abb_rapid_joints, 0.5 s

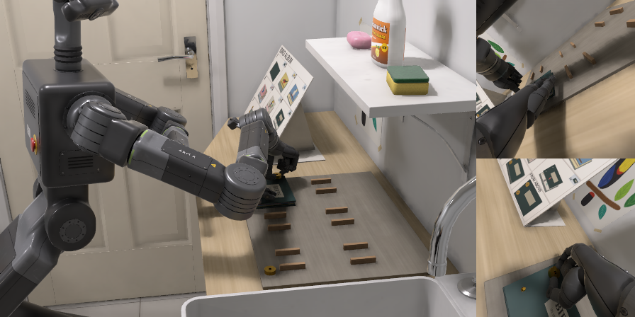R joints 67 37 -66 103 44 -71 41, 545 -104 805, 0 0 -100, 94 35 0, 9, tips 18 30 107, 18 63 108, 6 45 63, -10 43 56, -22 41 51. L joints 65 -7 -94 100 9 -97 89, 383 -179 769, 21 -4 -98, -95 20 -22, 30, tips 56 -104 74, 27 -144 97, 4 -154 101, -18 -144 98, -40 -123 85. Torso joints 215. Base. Camera -217 -1505 1560, 38 83 -40, 90 -43 -3
T_ROB_R: MoveAbsJ [66.9,36.5,-66.4,103.0,44.3,-70.8,41.2], vmax, fine, tool0;
T_ROB_R: g_MoveTo 9.2;
T_ROB_R: Set_thumb [17.9,30.0,106.7];
T_ROB_R: Set_index [17.7,63.1,108.0];
T_ROB_R: Set_middle [6.3,45.4,62.7];
T_ROB_R: Set_ring [-10.3,42.8,55.8];
T_ROB_R: Set_little [-21.9,41.3,51.0];
T_ROB_L: MoveAbsJ [65.0,-7.4,-94.3,99.9,9.1,-97.3,89.1], vmax, fine, tool0;
T_ROB_L: g_MoveTo 29.8;
T_ROB_L: Set_thumb [56.0,-104.0,74.0];
T_ROB_L: Set_index [26.9,-143.7,96.9];
T_ROB_L: Set_middle [4.1,-154.0,101.4];
T_ROB_L: Set_ring [-17.8,-144.2,97.9];
T_ROB_L: Set_little [-39.9,-122.7,85.3];
Set_torso [214.7];
Set_base [0.0,0.0,0.0];

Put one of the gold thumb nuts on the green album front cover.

T_ROB_R: MoveAbsJ [64.9,23.9,-65.2,101.0,24.7,-102.5,82.1], vmax, fine, tool0;
T_ROB_R: g_MoveTo 0.0;
T_ROB_R: Set_thumb [20.1,52.7,94.4];
T_ROB_R: Set_index [22.7,41.0,93.8];
T_ROB_R: Set_middle [6.3,45.5,62.7];
T_ROB_R: Set_ring [-10.6,42.2,56.3];
T_ROB_R: Set_little [-21.5,41.3,51.0];
T_ROB_L: MoveAbsJ [64.4,-7.2,-93.1,98.8,12.2,-96.4,88.0], vmax, fine, tool0;
T_ROB_L: g_MoveTo 14.5;
T_ROB_L: Set_thumb [56.0,-103.4,74.4];
T_ROB_L: Set_index [27.6,-143.4,97.1];
T_ROB_L: Set_middle [4.1,-131.9,119.5];
T_ROB_L: Set_ring [-17.4,-141.7,101.0];
T_ROB_L: Set_little [-40.0,-122.4,85.8];
Set_base [0.0,-0.1,0.0];
